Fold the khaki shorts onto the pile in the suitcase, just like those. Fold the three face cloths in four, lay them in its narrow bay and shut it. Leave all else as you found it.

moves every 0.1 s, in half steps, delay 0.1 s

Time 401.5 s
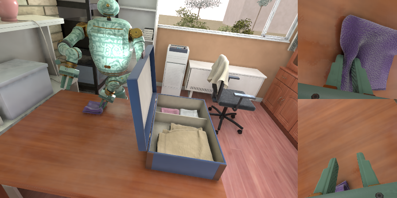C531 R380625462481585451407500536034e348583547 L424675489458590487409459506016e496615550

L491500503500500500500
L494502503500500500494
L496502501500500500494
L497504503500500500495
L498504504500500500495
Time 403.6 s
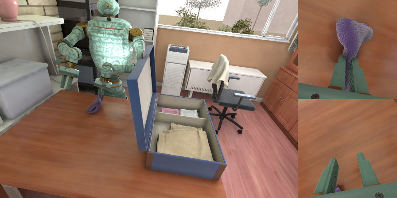C531 R380625462481585451407500536034e348583547 L423649490475596486403476506008e495603541

L503446503500500489500
L500460503500500492500
L501476501500500494500
L500488503
L501496501
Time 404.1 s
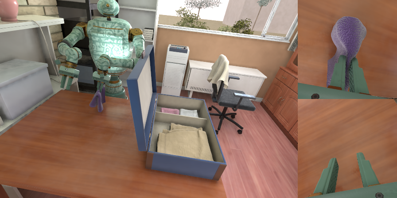C531 R380626462481585451407500536034e348583547 L423640490481597486402482506008e494597537

hold
L500500500500500497500
hold
hold
L501498501
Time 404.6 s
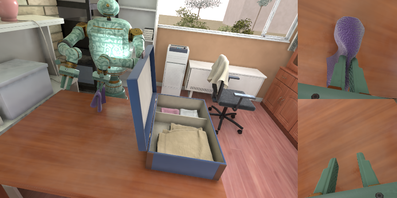C531 R380625462481585451407500536034e348583547 L423640490482597487402483506008e494597537

hold
hold
hold
hold
hold
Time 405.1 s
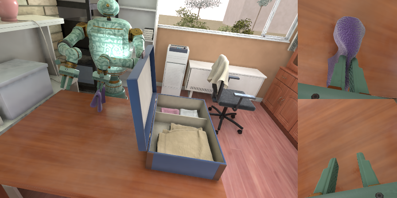C531 R380625462481585451407500536034e348583547 L423640490482597487402483506008e494597537

hold
hold
hold
hold
hold
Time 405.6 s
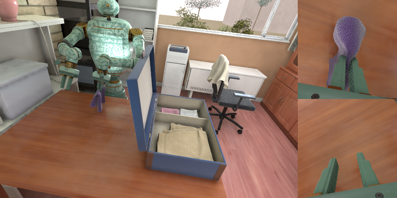C531 R380625462481585451407500536034e348583547 L423640490482597487402483506008e494597537

hold
hold
hold
L500498503
L504498510499500499500
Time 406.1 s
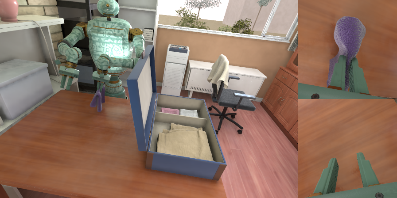C531 R380625462481585451407500536034e348583547 L423640490482597487402483506008e494597537

L509496522497502497500
L521494538496502496500
L534494551496504496500
L547494560499504496500
L560494562502504496500
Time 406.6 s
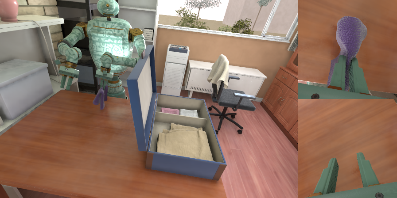C531 R380626462481585451407500536034e348583547 L429639500484597483401485509008e504597540

L569496559504504496500
L574498554506506497500
L577498554506506497500
L580496554506504497500
L580496554509504497500
